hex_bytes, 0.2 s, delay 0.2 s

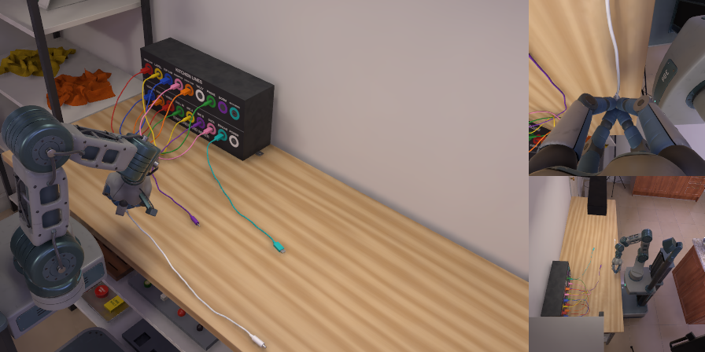R -326 930 1049, -33 88 36, -94 -34 -2, 5, tips 0 -14 158, 12 0 159, 0 10 158, -9 0 157. Base. Camera 1026, 3 62 79, 100 -5 0

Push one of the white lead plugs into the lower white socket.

65278178988775E998FFF80080180080080080080080980A7F78007FD800800800
